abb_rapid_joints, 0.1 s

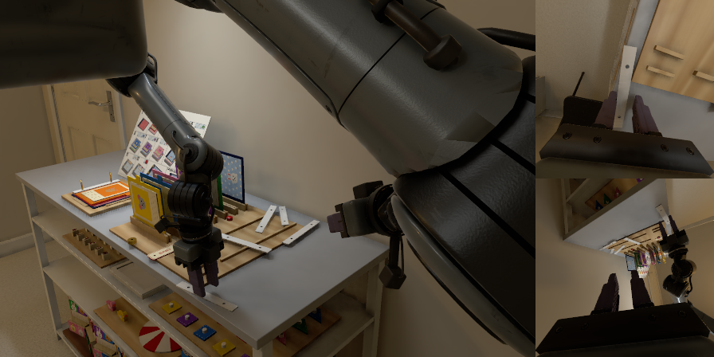R joints -20 61 -12 117 -35 9 33, 365 -206 246, 37 78 -50, -91 42 0, 24. L joints 56 20 -117 95 -50 -41 77, 289 83 30, 11 1 -99, 99 12 11, 30. Torso joints 634. Base. Camera -177 -570 555, 67 66 -34, 70 -71 -1
T_ROB_R: MoveAbsJ [-19.6,60.9,-12.4,117.4,-34.6,9.2,32.6], vmax, fine, tool0;
T_ROB_R: g_MoveTo 23.9;
T_ROB_L: MoveAbsJ [56.0,19.8,-117.3,95.1,-50.5,-41.2,77.1], vmax, fine, tool0;
T_ROB_L: g_MoveTo 30.1;
Set_torso [633.5];
Set_base [0.0,0.0,0.0];

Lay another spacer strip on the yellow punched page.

T_ROB_L: MoveAbsJ [55.8,19.6,-115.2,92.3,-52.9,-34.8,76.7], vmax, fine, tool0;
